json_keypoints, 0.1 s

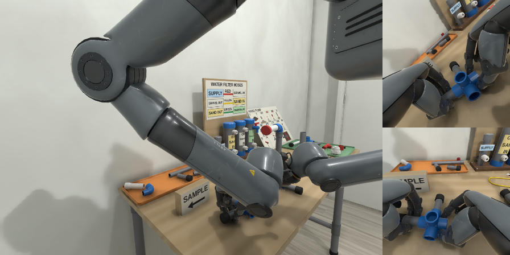R 347 169 17, -27 50 -82, 94 33 -10, 11, tips 17 27 124, 25 65 125, 6 44 69, -13 41 61. L 307 238 19, 10 2 -100, -87 -48 -9, 13, tips 16 -32 122, 25 -62 124, 6 -62 124, -14 -42 56. Camera -173 343 351, 99 1 -16, 1 -100 -4
{"right": {"points": [378.9, 108.8, 115.7, 332.1, 163.8, 18.6, 361.5, 174.1, 15.4], "thumb": [16.8, 26.9, 123.6], "index": [25.2, 65.4, 125.1], "middle": [5.6, 44.0, 68.9], "ring": [-13.3, 41.3, 61.4]}, "left": {"points": [295.5, 235.8, 138.3, 292.4, 230.3, 17.3, 321.5, 246.5, 20.4], "thumb": [15.9, -31.9, 122.5], "index": [24.9, -61.9, 124.0], "middle": [5.6, -61.7, 124.1], "ring": [-13.5, -42.2, 56.4]}}

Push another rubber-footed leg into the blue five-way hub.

{"right": {"points": [379.0, 108.7, 115.8, 337.5, 165.6, 18.1, 356.3, 172.2, 16.0], "thumb": [17.8, 33.9, 122.6], "index": [24.2, 58.4, 123.0], "middle": [5.6, 44.0, 66.8], "ring": [-13.3, 41.3, 59.4]}, "left": {"points": [299.9, 228.0, 138.1, 302.5, 225.8, 17.8, 320.2, 235.7, 19.7], "thumb": [23.9, -74.5, 98.2], "index": [22.9, -38.9, 113.9], "middle": [5.6, -40.4, 112.8], "ring": [-13.3, -41.9, 57.1]}}
